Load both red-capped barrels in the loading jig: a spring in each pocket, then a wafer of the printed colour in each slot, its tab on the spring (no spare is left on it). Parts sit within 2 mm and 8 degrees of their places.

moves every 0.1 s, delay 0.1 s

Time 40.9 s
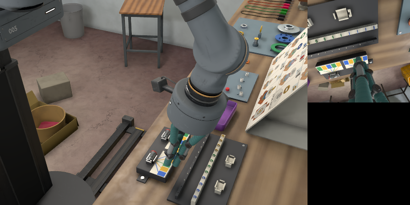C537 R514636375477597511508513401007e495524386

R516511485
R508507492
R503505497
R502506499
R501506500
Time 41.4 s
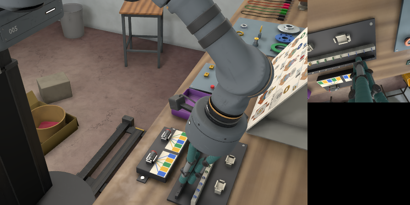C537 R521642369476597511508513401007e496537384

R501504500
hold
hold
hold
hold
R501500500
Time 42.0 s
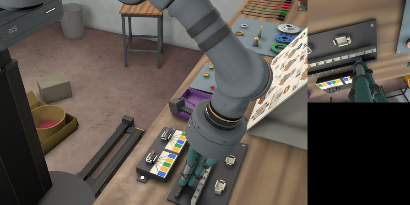C537 R522643369477597511508513401007e497538384

R502499500
R501500500
R499501500
hold
hold
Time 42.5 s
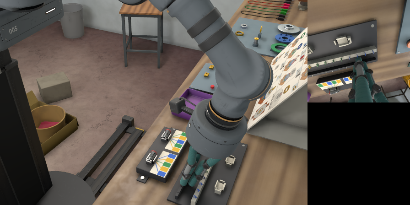C537 R522643369477597511508513401007e497538384

R499499500
hold
hold
R500501500
hold
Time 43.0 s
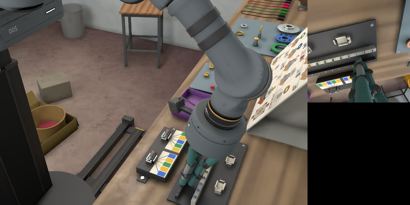C537 R522643369477597511508513401007e496537384

R500501500
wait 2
R501500500
R502499500
R501500500
R499501500
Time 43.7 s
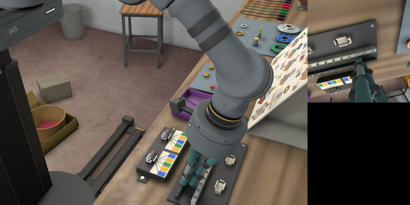C537 R522643369477597511508513401007e497538384

hold
hold
R500501500500500500494
hold
hold
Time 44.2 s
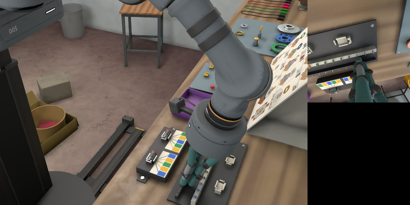C537 R522643369477597511508513401004e497538384

hold
hold
hold
hold
hold
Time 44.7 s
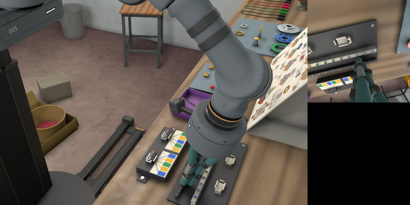C537 R522643369477597511508513401003e497538384

hold
hold
R500495500
R498490502
R487487512501500499500
R473487523503500499500
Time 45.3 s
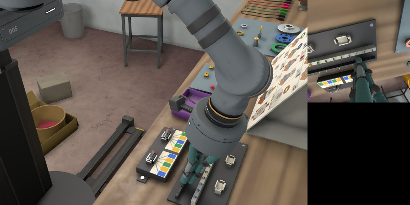C537 R522641369477597510508513401002e496535384

R465488530504500498500
R463492532505500499500
R472496524504500500500
R485500513
R495503505
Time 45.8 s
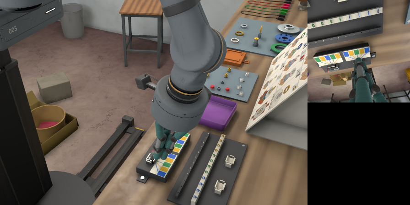C537 R505636382480597516509518402002e491516386

R499505501
R500505500
hold
R500502500
hold
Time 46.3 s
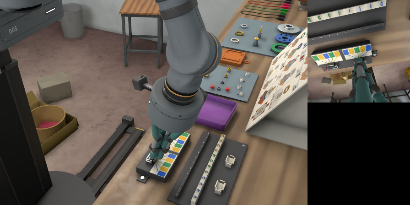C537 R504638383480596516509519402002e492517386

R500500500
hold
hold
R499501501
R499503501
R499503501
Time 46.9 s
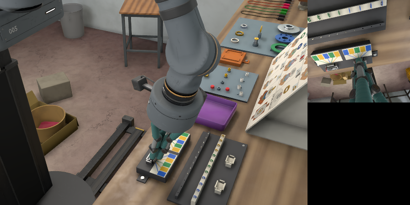C537 R504638383480597516509518402002e492517386

R499501500
hold
hold
hold
hold
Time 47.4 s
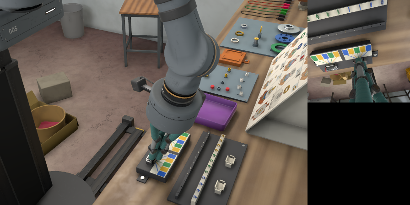C537 R504639383480597516509518402002e492518386

R500500500500500500510
hold
hold
hold
R500501501500500500492
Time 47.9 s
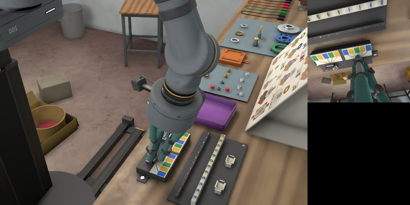C537 R504639383480597516509518402016e492517386

hold
hold
R500501500
hold
hold
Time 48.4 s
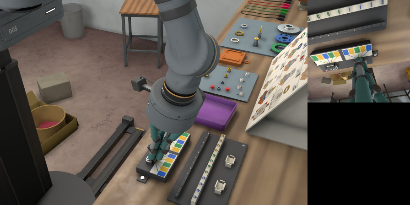C537 R504639383480597516509518402006e492518386

hold
R500496500
R502493498
R516496491499500501500
R532501482497500501500
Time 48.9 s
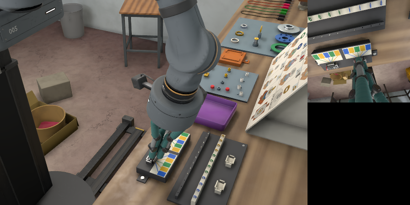C537 R505637383480597516509518402006e491516386

R541507478496500502500
R541511477496500502500
R528509484497500501500
R514506491
R505505497
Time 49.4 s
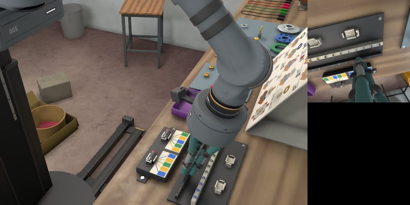C537 R523640374476596511508514401006e497534387

R502507499
R502506499
R500504499
hold
hold
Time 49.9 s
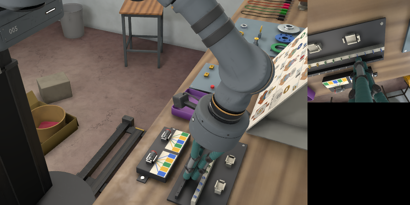C537 R524643373477597511508513401006e498537387

R500500500
hold
hold
hold
hold
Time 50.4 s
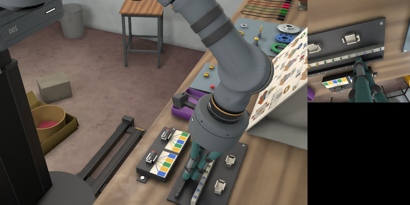C537 R524643373477597511508513401006e498537387

hold
R500500500500500500494
hold
hold
hold
hold
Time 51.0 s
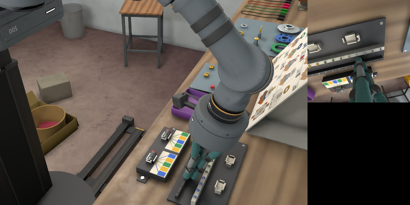C537 R524643373477597511508513401003e498537387

hold
hold
hold
hold
hold
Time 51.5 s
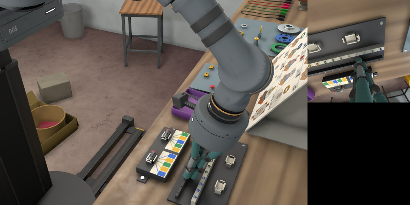C537 R524643373477597511508513401002e498537387

R500495500
R498490501
R484487510501500499500
R469486519503500499500
R460488524504500499500
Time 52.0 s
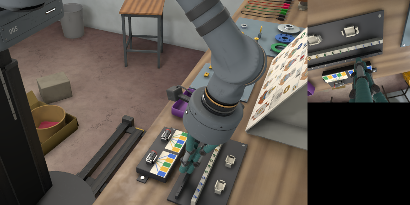C537 R519639375478597511508514401002e497531387

R460492525505500499500
R472497518
R486500509
R495503504501500501500
R499505501
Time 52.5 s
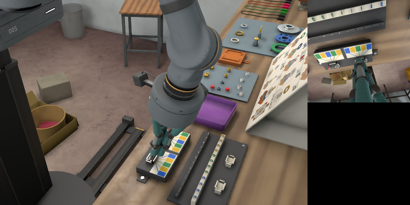C537 R505636384480597516509518402002e491516387

R499504500
R500503500
hold
hold
hold
R499501500
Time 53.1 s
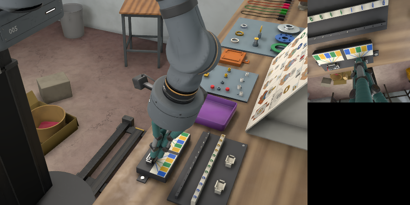C537 R505638384480597516509518402002e492517386

R498503500
hold
R499501501
hold
hold
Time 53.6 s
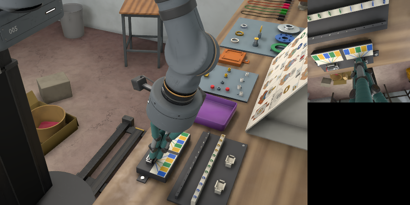C537 R504639384480597516509518402002e492517386

hold
hold
R500500500500500500510
R500500500500500500503
hold
hold
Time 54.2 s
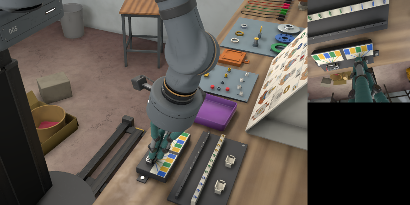C537 R504639384480597516509518402010e492517386

hold
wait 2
R500497500
R501493499
R505493495499500501500
R510496491497500501500
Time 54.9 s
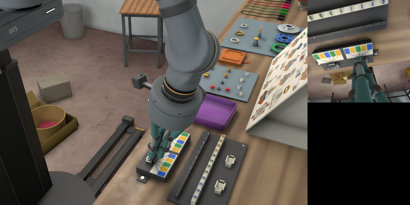C537 R504637384480597516509518402008e491516387

R513498488496500502500
R513498488496500502500
R509499492
R504499496
R501500498499500500500
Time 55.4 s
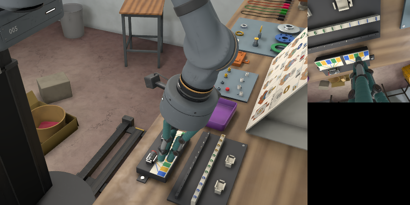C537 R510636379477597511508513401008e493519388

hold
hold
hold
R513502499
R526504497
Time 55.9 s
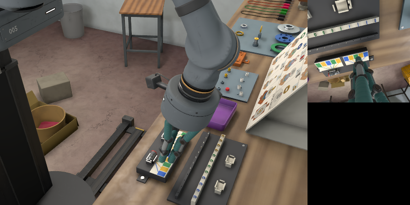C537 R511636379477597510508513401008e494520388

R533509496
R533513496
R522511497
R511507498
R504505499
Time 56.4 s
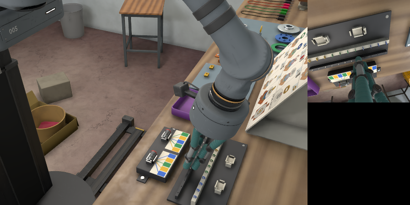C537 R525640378476597511508513401008e499534390

R502506499
R501506499
R501504500
hold
hold
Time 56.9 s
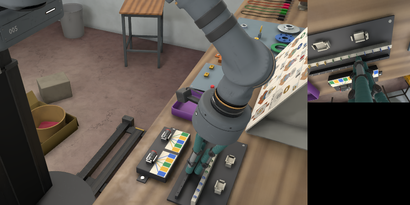C537 R526643377477597511508513401008e499537389

hold
hold
hold
hold
R500500500500500500492
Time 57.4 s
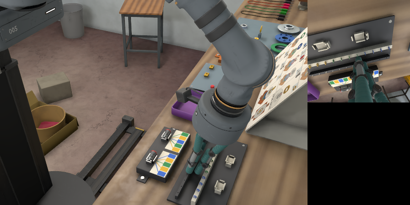C537 R526643377477597510508513401008e499537390

hold
hold
hold
hold
hold
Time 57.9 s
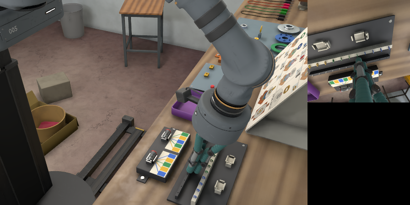C537 R526643377477597510508513401003e499537390

hold
hold
hold
hold
R500495500
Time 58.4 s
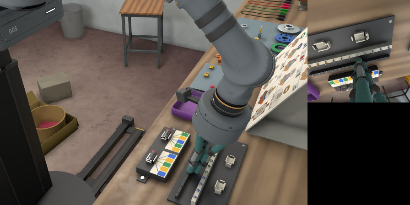C537 R526643377477597510508513401002e499537390

R497490501
R482487507502500500500
R467486513503500499500
R458488516504500498500
R457491517505500499500
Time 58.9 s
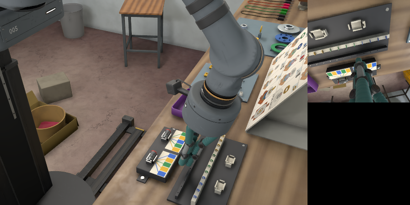C537 R517637380479597513509515401002e495521388

R469496513504500500500
R484500506
R494504502
R498506501
R500504500
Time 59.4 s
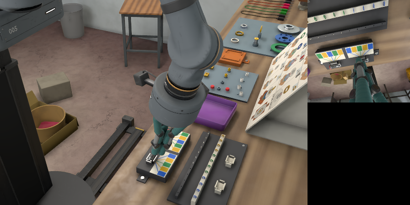C537 R505636384480597517509519402002e492516387

R500502500
hold
R500501500
hold
hold
R499502501
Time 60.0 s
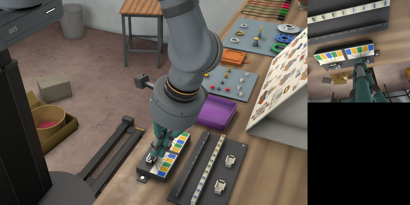C537 R505638384480597517509519402002e492517387

R498503501
hold
R499501500
hold
hold
hold
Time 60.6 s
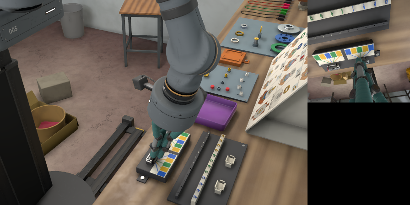C537 R505639385480596517509519402002e492517387

R500500500500500500510
R500500500500500500503
hold
hold
hold
hold
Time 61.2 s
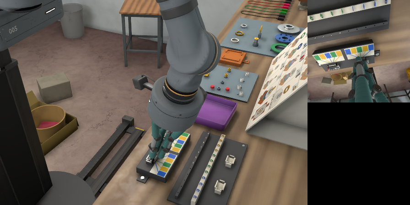C537 R505639385480596517509519402008e492517387

hold
R500497500500500500497
R503494500
R520495497499500500500
R538500494497500501504
R547507492496500502500
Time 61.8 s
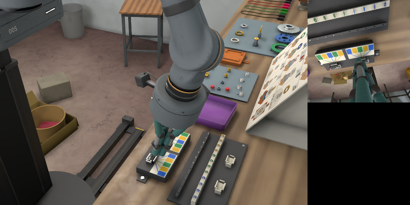C537 R508637384480597516509518402003e493518388

R547511492496500502500
R533509494497500501500
R517506496498500500500
R507505498
R502507499
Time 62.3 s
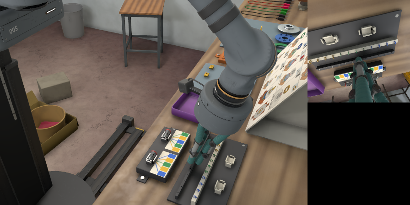C537 R527640382476597511508513401006e500535392

R501506499
R501504499
hold
hold
hold
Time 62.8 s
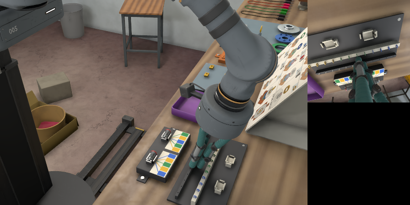C537 R528643381477597511508513401006e501537392

R500499500
hold
hold
R500501501
R500502500
hold
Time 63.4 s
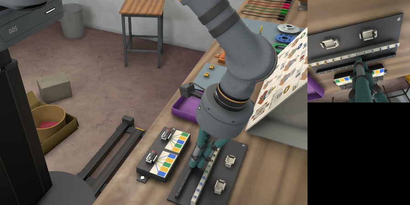C537 R528643382477597511508513401006e501537392

R500500500
hold
R500500500500500500495
hold
hold
hold
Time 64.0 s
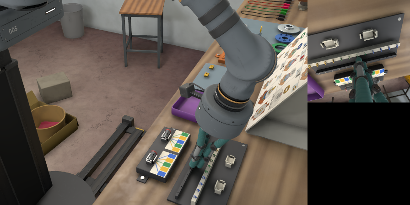C537 R528643382477597511508513401004e501537392

hold
hold
hold
hold
hold
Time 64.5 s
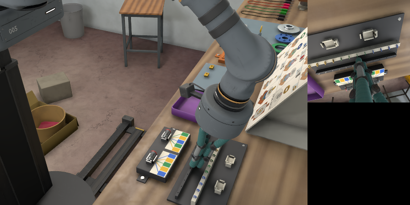C537 R528643382477597511508513401002e501537392

hold
R500495500
R498490503
R488487517501500499500
R476486532503500499500
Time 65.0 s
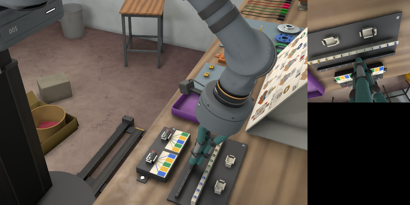C537 R527640383478597511508513401002e501534393

R469488541504500499500
R469492541505500499500
R478496529
R489499514
R496503505
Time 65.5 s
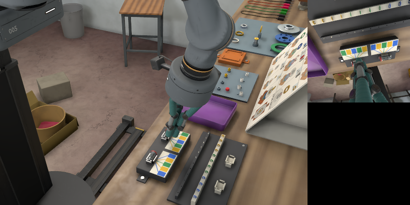C537 R513636400480597516509518402002e497516399

R499506501501500500500
R500505500
hold
R500501500
hold
hold
